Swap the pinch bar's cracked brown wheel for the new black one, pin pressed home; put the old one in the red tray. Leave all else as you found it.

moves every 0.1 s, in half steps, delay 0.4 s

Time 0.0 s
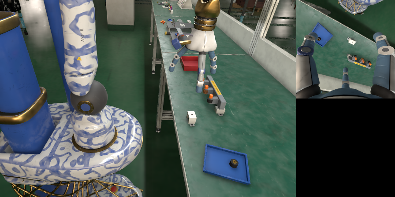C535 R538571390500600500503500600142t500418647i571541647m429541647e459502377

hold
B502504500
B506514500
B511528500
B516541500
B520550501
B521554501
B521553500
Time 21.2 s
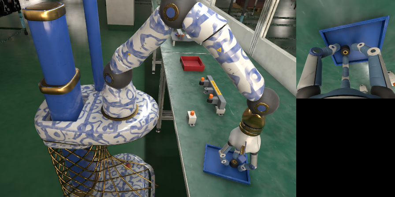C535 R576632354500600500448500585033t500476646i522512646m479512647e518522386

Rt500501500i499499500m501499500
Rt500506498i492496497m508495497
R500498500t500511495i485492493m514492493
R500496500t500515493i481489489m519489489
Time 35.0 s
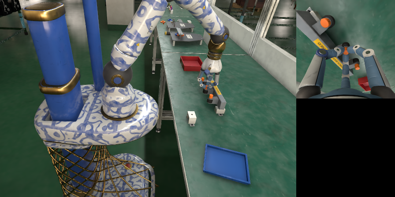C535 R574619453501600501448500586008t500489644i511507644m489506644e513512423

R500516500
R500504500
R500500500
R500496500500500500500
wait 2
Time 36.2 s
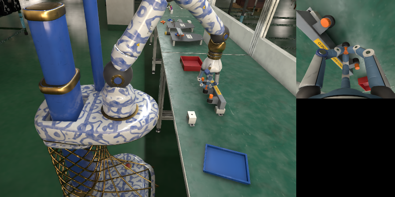C535 R574618453501600501448500586009t500488645i511507644m489506645e512512422

R496456500t500494500i505503500m495503500
R492442501t500487501i512506501m489506500
R484446500t500486502i512506502m488507501
R478458499t500490501m491505501
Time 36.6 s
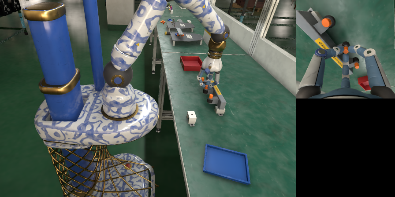C535 R574617453501600501448500586014t500486645i513508645m487508646e512512422

R480472498t500495501i505502501
R488484499
R496494500t500499500i502501500
R498496500t500499500i501501500
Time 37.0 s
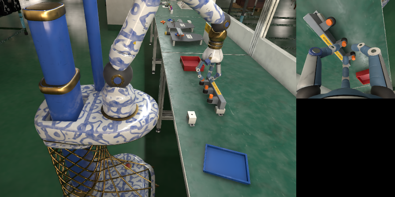C535 R571606453501600501448500586038t500473646i523514646m477514646e505509421

Rm499500500
hold
hold
R495500511t500494500i505503500m495503500
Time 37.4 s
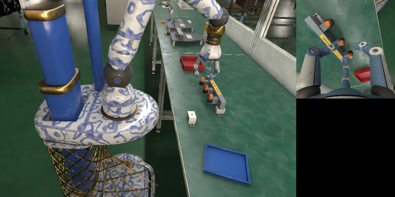C535 R569602453501600501448500586044t500470647i527515646m474515646e501507421

R489500526500504500500t500489500i510506500m490506500
R478498549500512500500t500484500i514508500m486508500
R468498570500518500500t500483500i515509500m484509500
R460498588500524502500t500482500i516509500m484510500
R454498596500528502500t500482500i516509500m484510500
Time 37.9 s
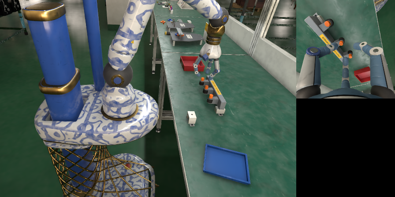C535 R568602454501600501448500586048t500468647i528516646m473516646e501507421

R448498597500530502500t500482500i516509500m484510500
R441498596500530502500t500484500i516509500m484509500
R437502592500526502500t500483500i516509500m484509500
R432502589500522500500t500490500i512507499m488506499
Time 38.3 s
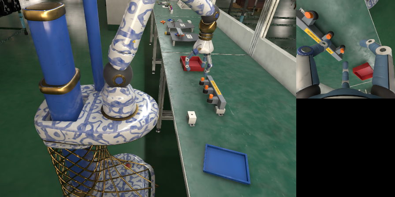C535 R562602468501600500460500592087t500448647i544526647m456526647e501507425

R426504584502526500500t500493500
R421504578502530500500t500496500m498501500
R416506571502534502500t500498499
R412508567500536502500
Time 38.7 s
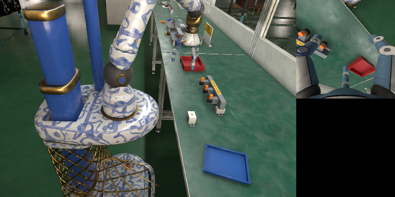C535 R550602489500600499480501598133t500425647i565537647m435538647e501509432

R407510560500534502500
R404510554502528500500
R401512547502524500500
R398514541500522502500
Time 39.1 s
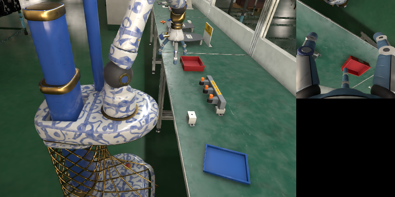C535 R534603506500600500502500600142t500418647i571541646m429541646e499510440

R398514535500524502500
R395514531500526502500
R392514525502528500500
R394516521502528500500
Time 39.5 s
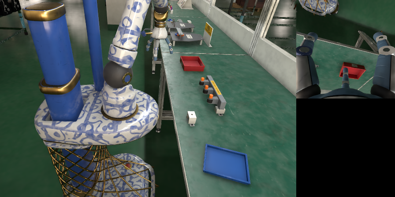C535 R513605518501600500524500597142t500418646i571541646m429541647e495511446

R399514517500526502500
R413512515500522502500
R429510513500516502500
R443508509500512502500
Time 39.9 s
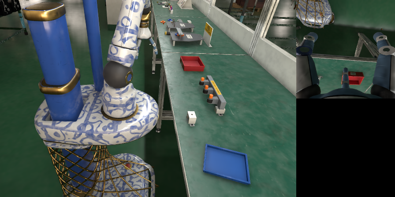C535 R491608526501600500542500591142t500418646i571541646m429541647e489512452

R463506507
R478502503500504500500
R490500501
R496500500
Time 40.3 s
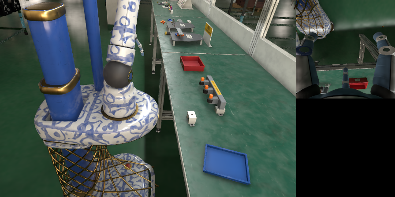C535 R472611529500600500556500583142t500418646i571541646m429541647e483514457

hold
hold
hold
R500496500
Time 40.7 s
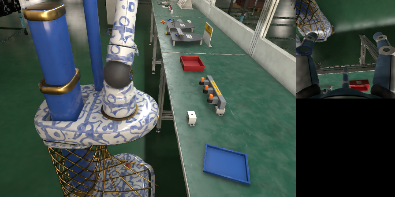C535 R466612530500600499560500580142t500418646i571541646m429541647e481515459

R500484500
R500474500
R502474498
R502480500
R500490500
hold
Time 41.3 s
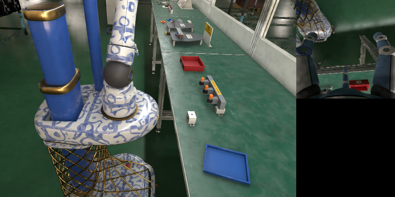C535 R466611530500600500559500580142t500418646i571541646m429541647e481514459

hold
hold
hold
B500502500
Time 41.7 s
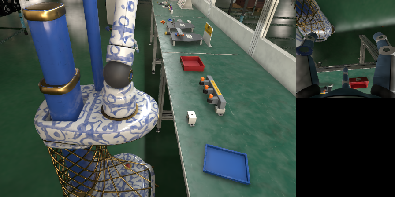C535 R466607530500600500559500580142t500418646i571541646m429541647e481513457

B499505500
B499507500
B498510500
B498512500
B498514500
B498516500
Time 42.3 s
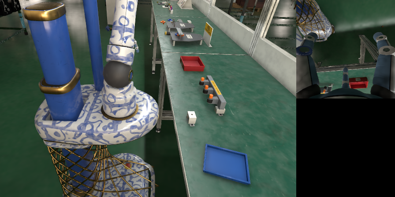C535 R466607531500600500559500580142t500418646i571541646m429541647e481513458

B497519499
B496522499
B496524500
B496526500
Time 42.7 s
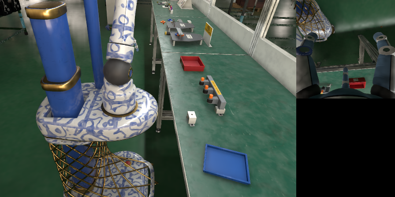C535 R465607536500600500559500580142t500418646i571541646m429541647e480513463

B496527500
B496529499
B495531499
B495534499
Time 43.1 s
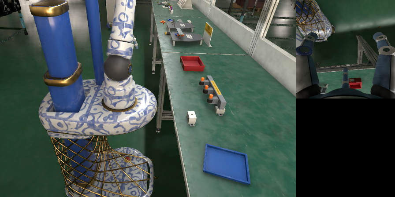C535 R464607544500600500560500580142t500418646i571541646m429541647e479513472

B495535500
B494537500
B494538500
B494539499
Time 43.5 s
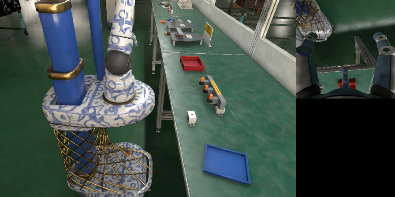C535 R463607558500600500560500580142t500418646i571541646m429541647e477513485

B494540499
B494541499
B493543500
B493543500
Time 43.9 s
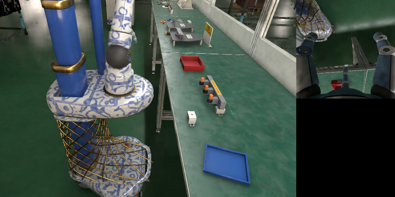C535 R460607573500600500560500580142t500418646i571541646m429541647e475513501

B493545499
B493545499
B493545499
B493545499
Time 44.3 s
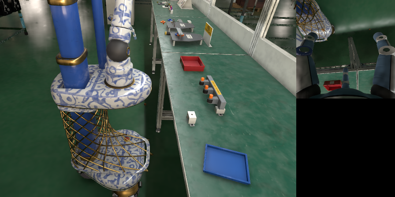C535 R459607591500600500560500580142t500418646i571541646m429541647e473513518

B493546499
B493546500
B493546500
B493545499
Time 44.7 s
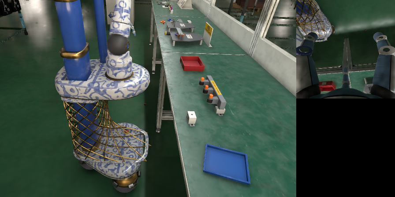C535 R456607611500600500560500580142t500418646i571541646m429541647e470513538

B493545499
B493545499
B493544500
B493544500
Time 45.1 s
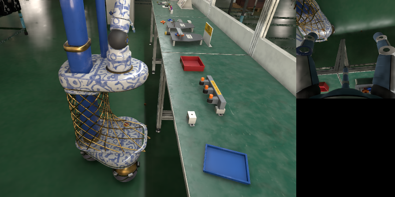C535 R454607631500600500560500580142t500418646i571541646m429541647e468513558

B494543499
B494542499
B494540499
B494539500
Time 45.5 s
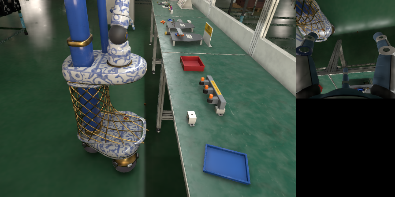C535 R452607650500600500560500580142t500418646i571541646m429541647e466513577

B494538500
B494536499
B495535499
B495533500
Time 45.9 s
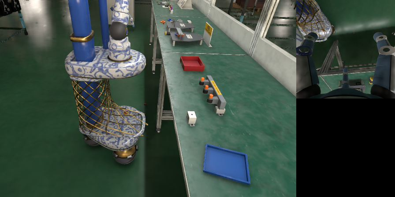C535 R450607668500600500561500580142t500418646i571541646m429541647e464513595

B495531500
B495529499
B496528499
B496526500
